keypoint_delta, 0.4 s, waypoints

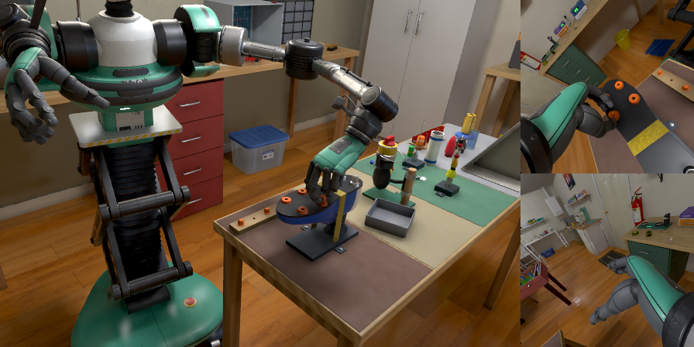R -254 205 557, 81 54 -25, -26 -6 -96, 96, tips 15 -12 123, 21 106 124, 4 106 125, -13 107 122, -28 104 102. L 161 443 762, 0 100 1, 85 0 52, 22, tips 15 -28 124, 24 -65 125, 6 -65 125, -10 -41 65, -21 -39 59. Base. Camera 614, 2 46 89, 100 -5 0

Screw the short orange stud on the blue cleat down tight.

R500500501 L500499501471501514525501485t500500500i500501500m500500500r500500501l500500500 B500500500
